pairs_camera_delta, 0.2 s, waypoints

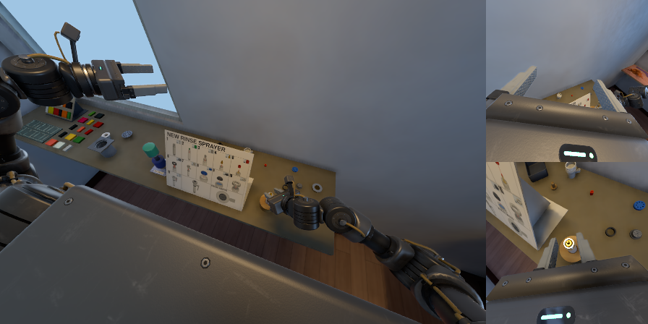R 118 128 666, -31 -9 95, 90 -35 26, 36. L -236 -224 433, 80 -30 52, 56 68 -47, 110. Camera 1602, 0 -58 -81

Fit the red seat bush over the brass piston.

R: position x=+6 y=-9 z=-25 rotation rx=+0.1 ry=+0.0 rz=+0.0 grip=+1 | L: position x=+0 y=+0 z=+0
